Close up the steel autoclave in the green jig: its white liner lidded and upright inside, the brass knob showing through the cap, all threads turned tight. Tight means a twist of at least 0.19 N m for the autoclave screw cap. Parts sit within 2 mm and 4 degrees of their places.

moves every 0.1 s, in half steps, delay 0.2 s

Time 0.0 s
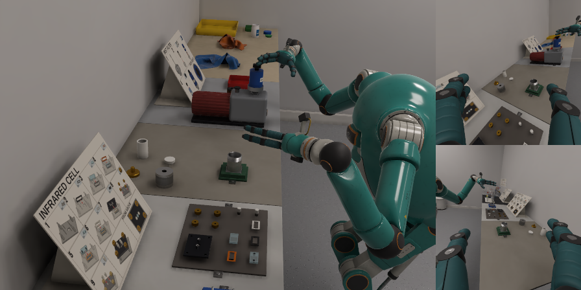C527 R557647714459511409410477538126t500425646i512574647m488574647e623698746 L534641541443517580581529552126t500575645i512426647m488426647e610693498

hold
B500501500
B500503501
B501507501
B502511502
B502514502
B502517503
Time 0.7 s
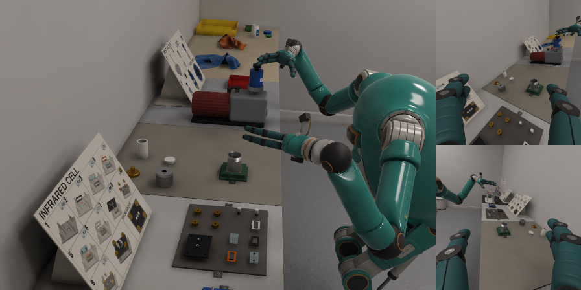C527 R556647712459511409410477538126t500425646i512574647m488574647e622698744 L534641539442517580580529552126t500575645i512426647m488426647e610693495

B503520504
B503523505
B503526505
B504528505
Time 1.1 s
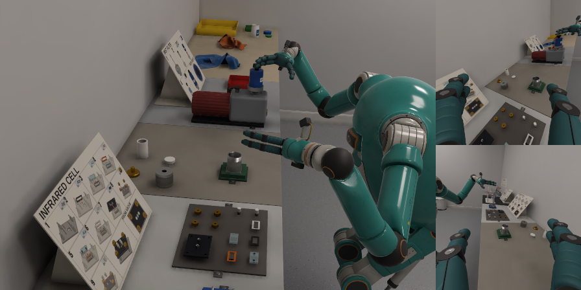C527 R554647705460511409410477537126t500425646i512574647m488574647e620698738 L534641531442517579580529553126t500575645i512426647m488426647e609693489

B504531505
B505533506
B505534506
B505536507
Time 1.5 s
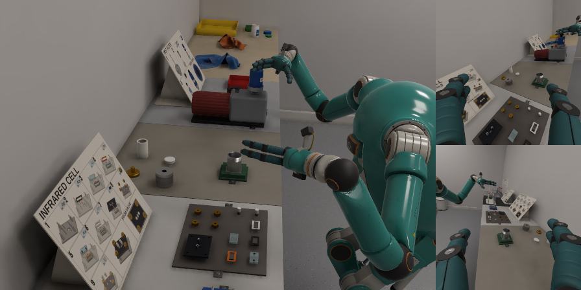C527 R550647691462511408409477535126t500425646i512574647m488574647e616698725 L532641517440517579579529554126t500575645i512426647m488426647e609693477

B505537507
B505538507
B505539507
B505539507
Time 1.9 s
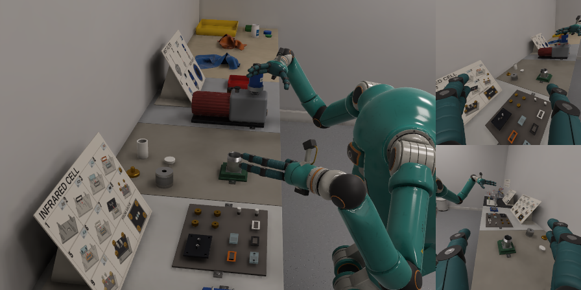C527 R545647674463511408409477533126t500425646i512574647m488574647e610698709 L531641499439517577578529556126t500575645i512426647m488426647e608693460

B505539507
B505539507
B505538507
B505537507
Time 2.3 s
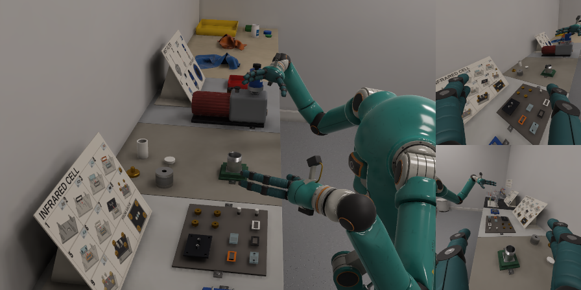C527 R540647654465511407408477532126t500425646i512574647m488574647e605698691 L530641480437517576577529557126t500575645i512426647m488426647e608693443

B505536507
B505534506
B504532506
B504530506
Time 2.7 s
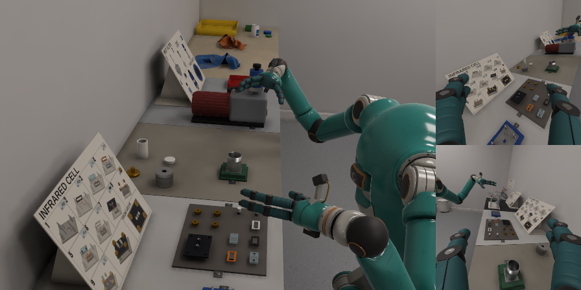C527 R536647636467511406407477530126t500425646i512574647m488574647e599698674 L529641461436517575576529559126t500575645i512426647m488426647e608693425

B504529505
B503526505
B503523504
B503520504
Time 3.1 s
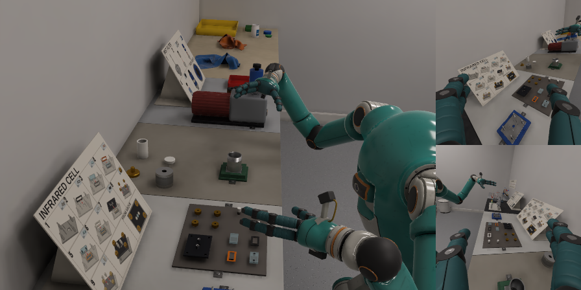C527 R533647620469511406407477528126t500425646i512574647m488574647e596698660 L529641446434517574575529560126t500575645i512426647m488426647e608693411

B502517503
B502514503
B502511502
B501508501
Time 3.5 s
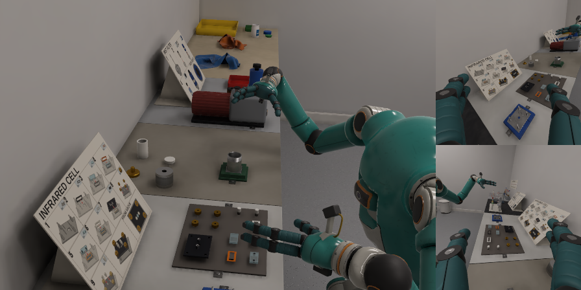C527 R531647610470511405406477527126t500425646i512574647m488574647e593698650 L529641435434517573574529561126t500575645i512426647m488426647e609693402

hold
hold
hold
hold
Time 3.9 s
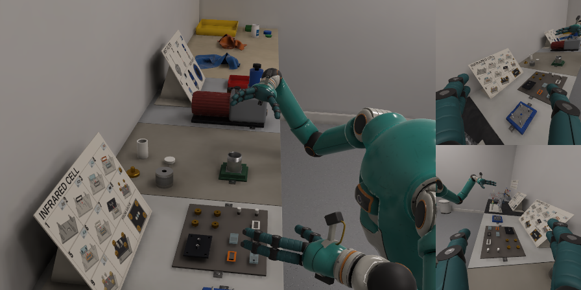C527 R530647606470511405406477526126t500425646i512574647m488574647e592698646 L529641431433517573574529561126t500575645i512426647m488426647e609693398

hold
hold
hold
E498500
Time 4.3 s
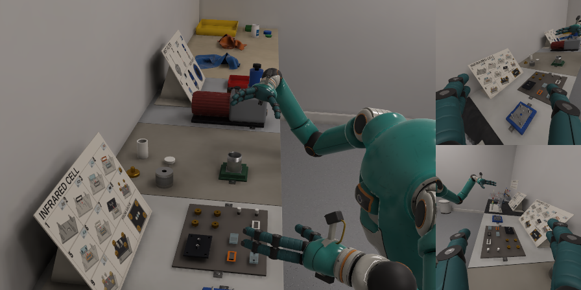C527 R530647606470511405406477526126t500425646i512574647m488574647e592698646 L529641431433517573574529561126t500575645i512426647m488426647e609693398

E482500
E453500
E418500
E390500
E374500
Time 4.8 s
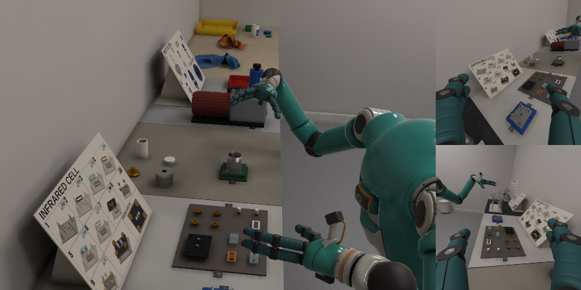C527 R530647606470511405406477526126t500425646i512574647m488574647e592698646 L529641431433517573574529561126t500575645i512426647m488426647e609693398

E376500
E395500
E428500
hold
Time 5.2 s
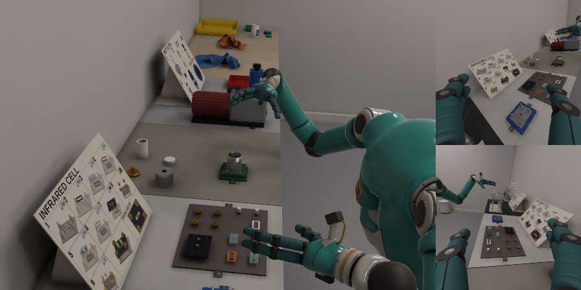C527 R530647606470511405406477526126t500425646i512574647m488574647e592698646 L529641431433517573574529561126t500575645i512426647m488426647e609693398

hold
hold
hold
hold
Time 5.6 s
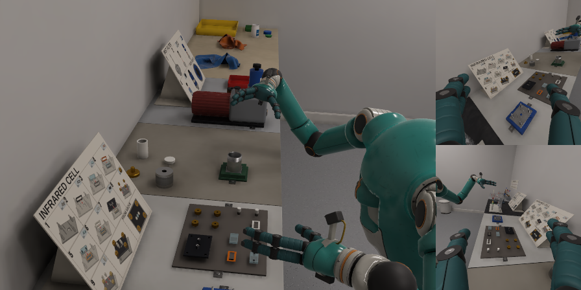C527 R530647606470511405406477526126t500425646i512574647m488574647e592698646 L529641431433517573574529561126t500575645i512426647m488426647e609693398

hold
R498500501t500501500i500499500m500499500
R485498507502504499500t500509500i500491500m500491500
R466494514502510496500t500512500i500488500m500488500
R442490525504518495500t500511499i500489499m500489499
R424488533505524492500t500508499i500490499m500490499
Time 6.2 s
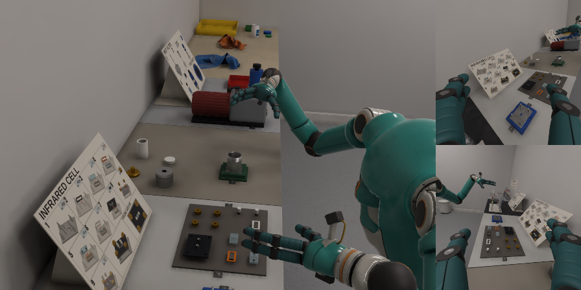C527 R529647607469512405406478527125t500428646i512571647m488571647e592697647 L529641431433517573574529561126t500575645i512426647m488426647e609693398

R411486539506526491500t500506500i500489500m500489500
R406486542506528491500t500506500i500488500m500488500
R403486542508530490500t500506500i500488500m500488500
R403490542508532490500t500507500i500489500m500489500
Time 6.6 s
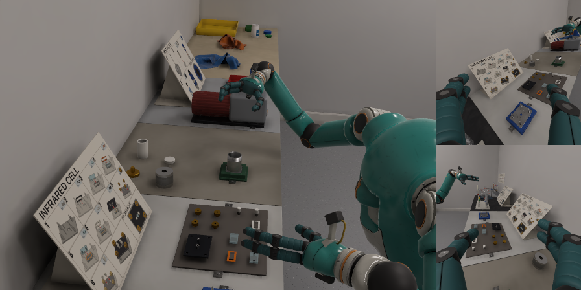C527 R511644615454518413412482543095t500441646i512554647m488554647e585687650 L529641431433517573574529561126t500575645i512426647m488426647e609693398

R403496542508532490500t500508500i500495500m500495500
R402506540508534490500t500509500i500496500m500496500
R404516539508534490500t500509500
R406526538508534490500t500504500i500493500m500493500
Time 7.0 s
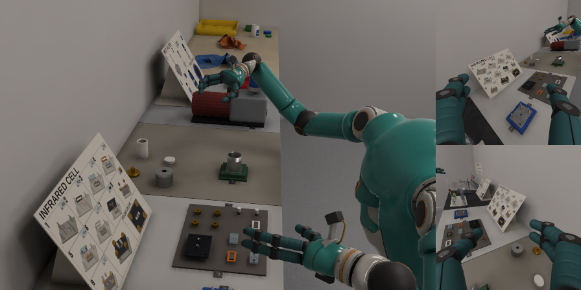C527 R492642623440525424420485558077t500449646i512543647m488543647e580678652 L529641431433517573574529561126t500575645i512426647m488426647e609693398

R407536537508534490500t500499500i500499500m500499500
R410546533508534490500t500504500i500497500m500497500
R415556530508532490500t500502500i500502500m500502500
R420564527506532491500
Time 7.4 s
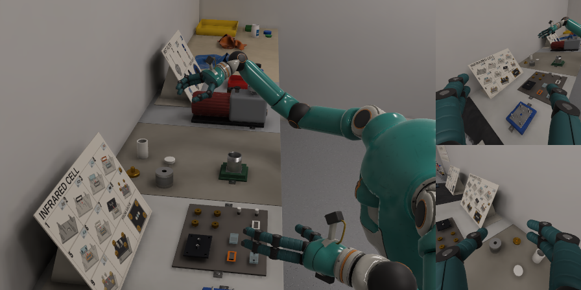C527 R472648633426534443436486575066t500455646i512539647m488539647e573671650 L529641431433517573574529561126t500575645i512426647m488426647e609693398

R425570524506532491500
R426574521506530491500
R426578521508530490500
R430578520508530490500
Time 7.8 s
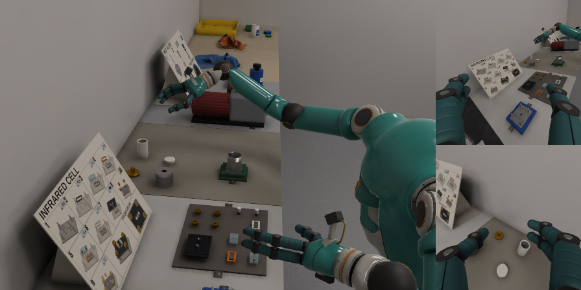C527 R454661640417542463454486588065t500458646i512540647m488540647e567670645 L529641431433517573574529561126t500575645i512426647m488426647e609693398

R436578519506530491500
R441582516506528491500
R458580508506526491500
R473574503507524493500
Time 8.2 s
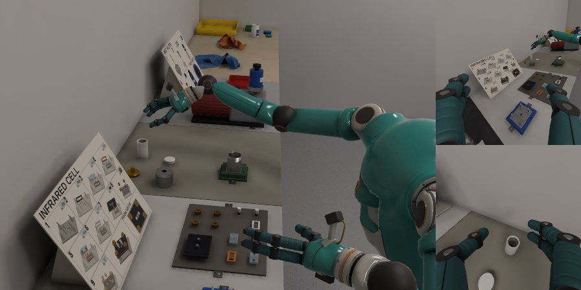C527 R439678646415550484473484595066t500458646i512541647m488541647e558670636 L529641431433517573574529561126t500575645i512426647m488426647e609693398

R488560500504518495500
R494546499502512496500
R499526498502508499500
hold
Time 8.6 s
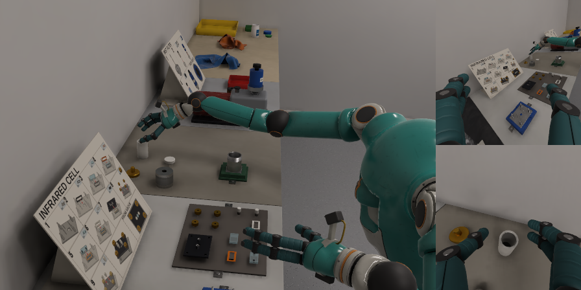C527 R433695648416555501489482598066t500458646i512541647m488541647e553672628 L529641431433517573574529561126t500575645i512426647m488426647e609693398

R500500500500500500500
hold
hold
hold
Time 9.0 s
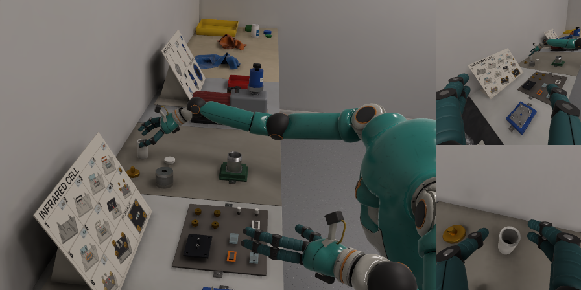C527 R432697648417555503491481598066t500458646i512541647m488541647e553673628 L529641431433517573574529561126t500575645i512426647m488426647e609693398

R498504501t500508500i500492500m500492500
R497510502t500512500i500488500m500488500
R497516502t500512500i500488500m500488500
R497516502t500512500i500488500m500488500
R499512503t500502500i500499500m500499500
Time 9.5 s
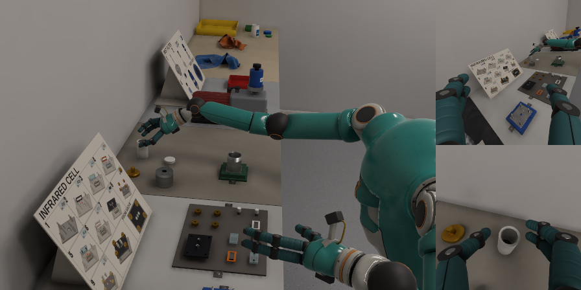C527 R432698648417555503491481598049t500466646i512533647m488533647e553673627 L529641431433517573574529561126t500575645i512426647m488426647e609693398

R501506502t500506498i500496499m500496499
R500504500t500509497i500493498m500493498
Rt500511497i500491498m500491498
hold
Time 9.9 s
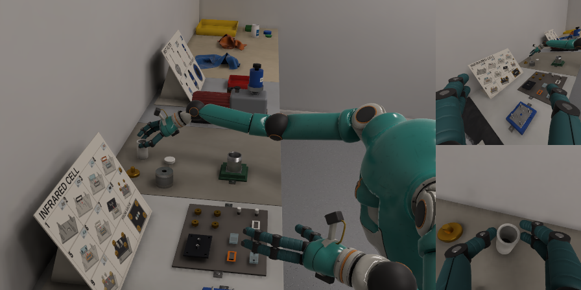C527 R432700648417555503491481598036t500474645i512526646m488527646e552673627 L529641431433517573574529561126t500575645i512426647m488426647e609693398

Rm500490498
Ri500498500m500489498
hold
R501498502
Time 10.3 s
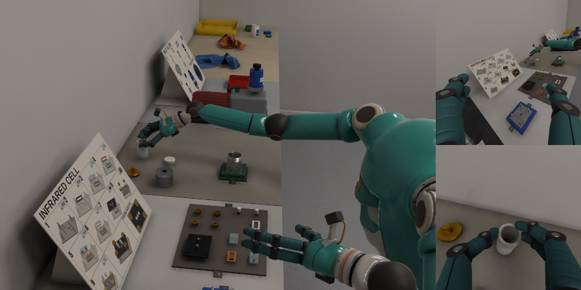C527 R432700648417555503491481598029t500476644i512518645m488527647e552673627 L529641431433517573574529561126t500575645i512426647m488426647e609693398

R506484498
R514466496
R529442494
R549430488
R571432481502498499500
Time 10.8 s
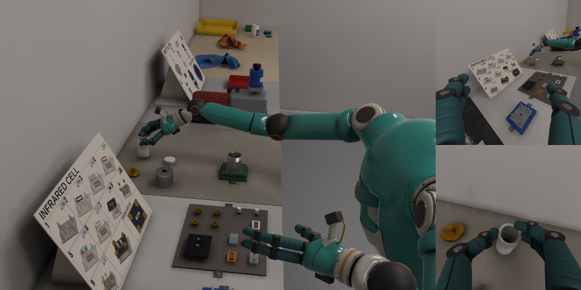C527 R433697648417555503491481598029t500476644i512517645m488527647e554674629 L529641431433517573574529561126t500575645i512426647m488426647e609693398

R587448473
R596466473e575516564
R602480471e581514560
R606486469
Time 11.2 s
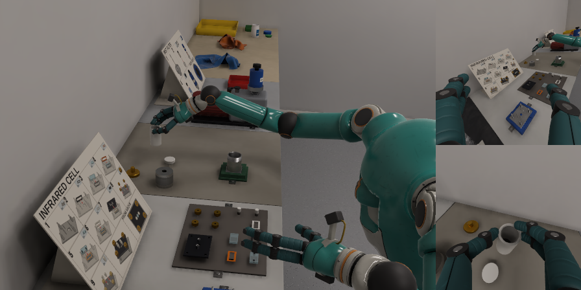C527 R450682643417555503490480597029t500476644i512517645m488527647e570678644 L529641431433517573574529561126t500575645i512426647m488426647e609693398

R606486469
R604486470499498498500
R602486471t500507499i500499500m500488497
R602486471500498500500
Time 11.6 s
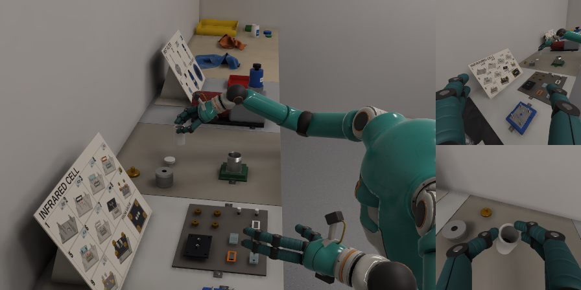C527 R470679637417555503490480597029t500476644i512517645m488527647e583680652 L529641431433517573574529561126t500575645i512426647m488426647e609693398

R604486470500498500500
R602488471t500509498i500499500m500488497
R598490472
R586498475
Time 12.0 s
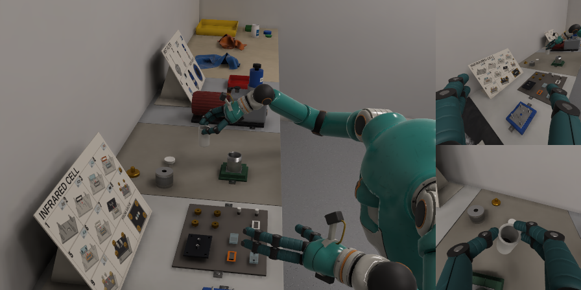C527 R492676630417555502489479597028t500476645i512517645m488526647e598682658 L529641431433517573574529561126t500575645i512426647m488426647e609693398

R572508479499498498500
R554512485
R540512489
R523508495
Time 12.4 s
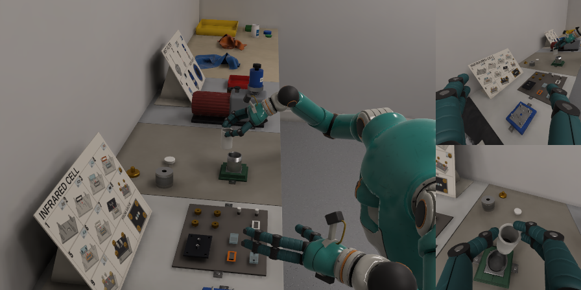C527 R513676623417556501488479597028t500476645i512516645m488527647e611687659 L529641431433517573574529561126t500575645i512426647m488426647e609693398

hold
hold
hold
hold
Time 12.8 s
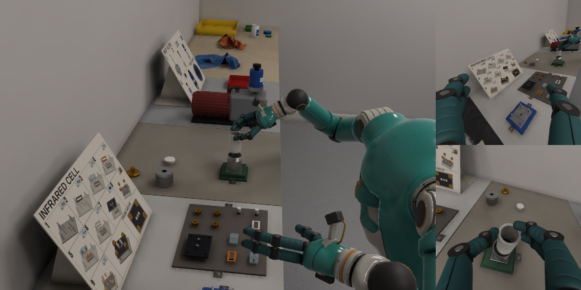C527 R517678622417556501488479597028t500476645i512516645m488527647e614688659 L529641431433517573574529561126t500575645i512426647m488426647e609693398

R500508496
R500518493
R501524494e512508497
R501528497
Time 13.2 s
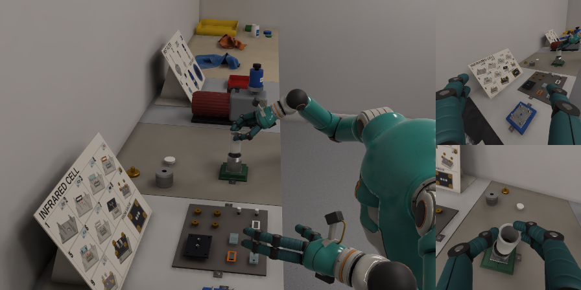C527 R517678622417556501487479597028t500476645i512516645m488527647e614688658 L529641431433517573574529561126t500575645i512426647m488426647e609693398

R500538500
R500546500
R500548500
R500544500
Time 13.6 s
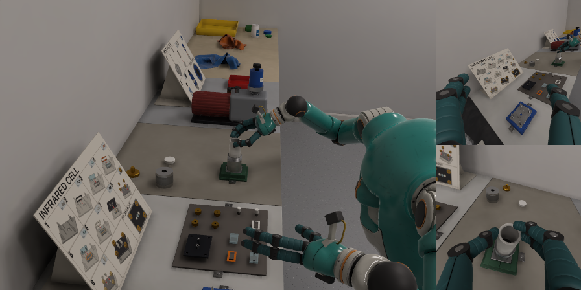C527 R517685621417556501487479597028t500476645i512516645m488527647e617691657 L529641431433517573574529561126t500575645i512426647m488426647e609693398

R500532500
R500520500
R500510500
hold
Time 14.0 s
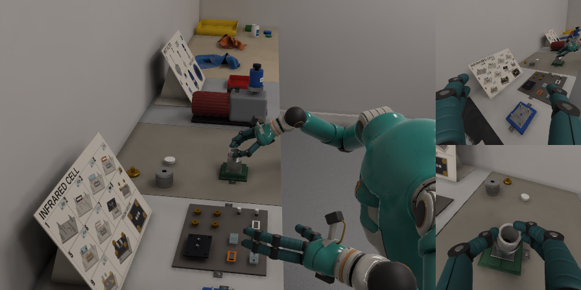C527 R517694621417556501487479597028t500476645i512516645m488527647e622697654 L529641431433517573574529561126t500575645i512426647m488426647e609693398

hold
Rt500504499m500493499
R498502501502502499500t500499500m500499500
Rt500498500i500502500m500501500
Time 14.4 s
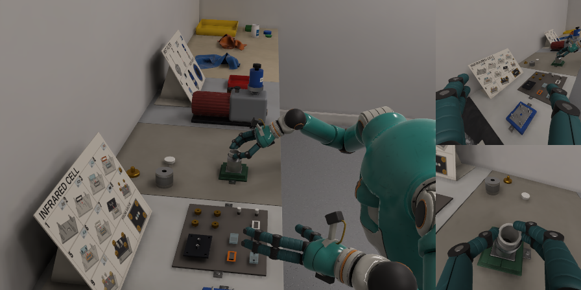C527 R517695621417556501488479597028t500476645i512516645m488527647e622697654 L529641431433517573574529561126t500575645i512426647m488426647e609693398

R500500500500502500500t500497500i500503500m500503500
R500498500t500496500i500505500m500504500
R497494499500502500500t500492500i500512501m500507500
R492482503t500484500i500520502m500514500
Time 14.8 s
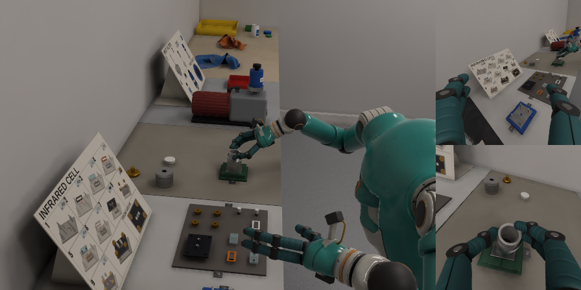C527 R517695621417556502489479597033t500474645i512518645m488529647e622697654 L529641431433517573574529561126t500575645i512426647m488426647e609693398

R484472505t500487500i500519502m500511500
R460468511498500501500m500506499e458474512
R435472517i500506500
R416494524497500499500
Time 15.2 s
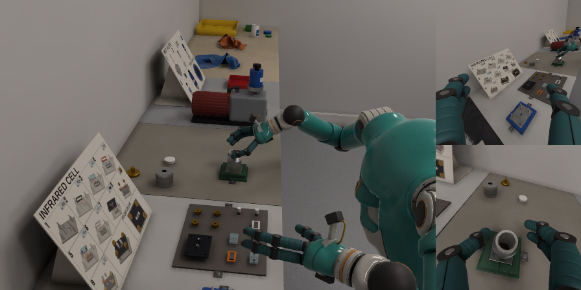C527 R514691622417556503489479597062t500460646i512537647m488541647e618696655 L529641431433517573574529561126t500575645i512426647m488426647e609693398

R406512526
R401520527498498501500
R402522528498498501500
R402524528498500501500
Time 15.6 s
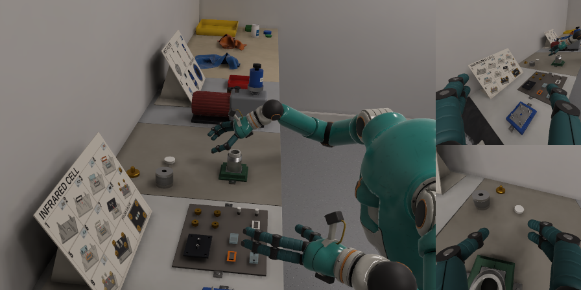C527 R495690627417556502489481598065t500458645i512541647m488541646e605692655 L529641431433517573574529561126t500575645i512426647m488426647e609693398

R404524527498502501500
R407530525498502501500e439496475
R417536522
R431542518498502501500
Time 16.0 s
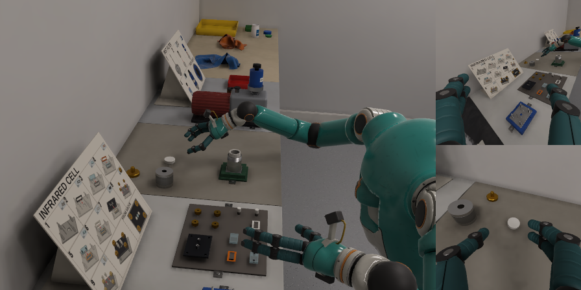C527 R474695634417556501490482598066t500458645i512541647m488541646e591691651 L529641431433517573574529561126t500575645i512426647m488426647e609693398

R445546514
R461544510498500501500
R474534507
R488518503
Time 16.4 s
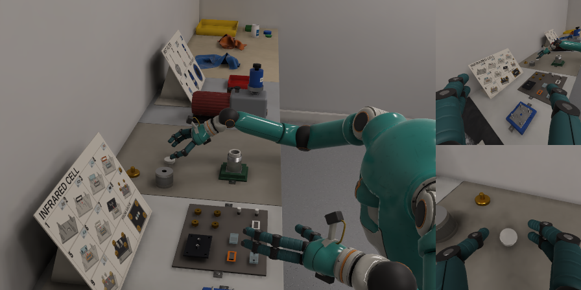C527 R460704638417556501491484598066t500458645i512541647m488541646e581691645 L529641431433517573574529561126t500575645i512426647m488426647e609693398

hold
hold
R500500500
hold
hold
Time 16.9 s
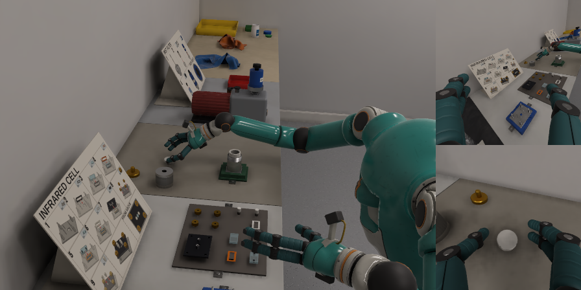C527 R458707639417555501491484598066t500458645i512541647m488541646e579692642 L529641431433517573574529561126t500575645i512426647m488426647e609693398

hold
R502508499t500508500i500492500m500492500
R502514499t500512500i500488500m500488500
R502520499498502501500t500512500i500488500m500488500
R502520499t500512500i500488500m500488500
R500518500t500502500i500499500m500499500
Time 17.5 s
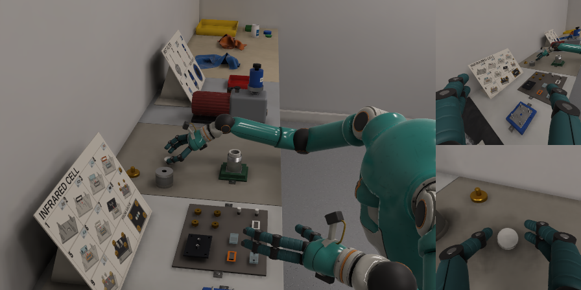C527 R458709639417555501491484598049t500467646i512533647m488533647e579693642 L529641431433517573574529561126t500575645i512426647m488426647e609693398

R500512500t500505499i500496499m500497499
Rt500508498i500494499m500494499
Rt500509497i500492498m500492498
Rt500508498m500492499
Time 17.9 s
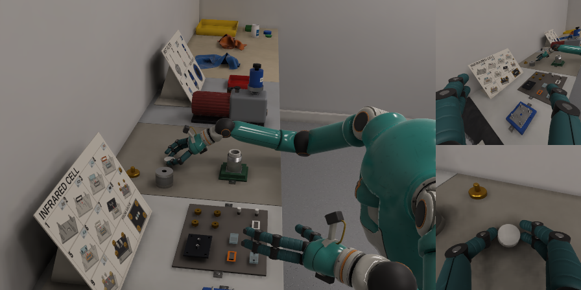C527 R458713639417555501491485598036t500474645i512526646m488528646e580695641 L529641431433517573574529561126t500575645i512426647m488426647e609693398

Ri500496499m500491498
hold
Rm500490498
R500496500m500489498
R502482499
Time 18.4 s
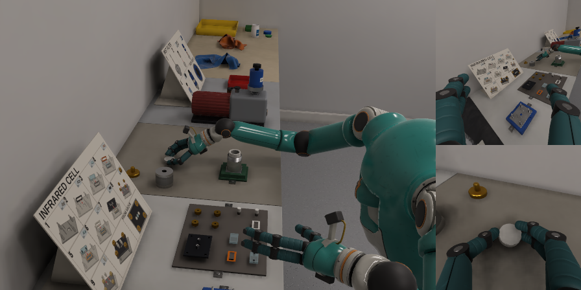C527 R458713639417555501491485598029t500477645i512518645m488528647e580695641 L529641431433517573574529561126t500575645i512426647m488426647e609693398

R506460498
R517434497
R529414494e506468529
R549412488e521468537
